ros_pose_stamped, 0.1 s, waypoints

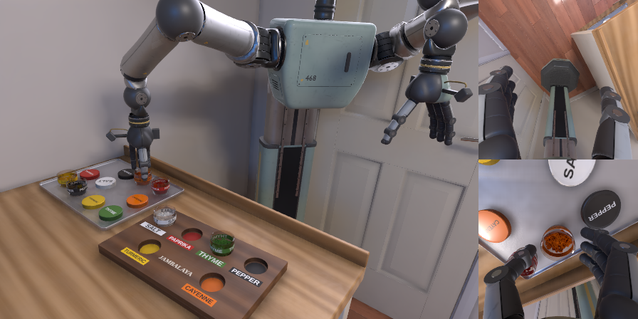R 104 -580 55, 0 0 -100, -99 -15 0, 68, tips 0 -44 145, 23 41 147, 0 42 146, -23 41 147. L 482 56 275, 0 0 -100, 0 -100 0, 126, tips 0 76 145, 23 -74 147, 0 -74 147, -23 -74 147. Base. Camera 1079 -522 502, -89 23 -39, 23 97 5
right_pose: {position: {x: 0.1043, y: -0.5798, z: 0.0548}, orientation: {x: 0.757, y: -0.653, z: 0.000, w: 0.001}}
right_gripper: {position: 0.0679}
right_thumb: {thumb_x: 0.0000, thumb_y: -0.0436, thumb_z: 0.1451}
right_index: {index_x: 0.0230, index_y: 0.0414, index_z: 0.1465}
right_middle: {middle_x: 0.0000, middle_y: 0.0420, middle_z: 0.1465}
right_ring: {ring_x: -0.0230, ring_y: 0.0411, ring_z: 0.1467}
left_pose: {position: {x: 0.4819, y: 0.0565, z: 0.2747}, orientation: {x: -1.000, y: 0.000, z: 0.001, w: 0.001}}
left_gripper: {position: 0.1261}
left_thumb: {thumb_x: 0.0000, thumb_y: 0.0758, thumb_z: 0.1449}
left_index: {index_x: 0.0230, index_y: -0.0741, index_z: 0.1465}
left_middle: {middle_x: 0.0000, middle_y: -0.0741, middle_z: 0.1465}
left_ring: {ring_x: -0.0230, ring_y: -0.0741, ring_z: 0.1465}
base: {forward: 0.0000, left: 0.0000, turn_left: 0.000}

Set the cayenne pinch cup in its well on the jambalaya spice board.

right_pose: {position: {x: 0.1040, y: -0.5801, z: 0.0412}, orientation: {x: 0.754, y: -0.657, z: 0.003, w: -0.002}}
right_gripper: {position: 0.0676}
right_thumb: {thumb_x: 0.0000, thumb_y: -0.0441, thumb_z: 0.1451}
right_index: {index_x: 0.0230, index_y: 0.0413, index_z: 0.1466}
right_middle: {middle_x: 0.0000, middle_y: 0.0421, middle_z: 0.1465}
right_ring: {ring_x: -0.0230, ring_y: 0.0415, ring_z: 0.1468}
left_pose: {position: {x: 0.4816, y: 0.0572, z: 0.2747}, orientation: {x: -1.000, y: 0.000, z: 0.001, w: 0.001}}
base: {forward: 0.0000, left: -0.0001, turn_left: 0.000}
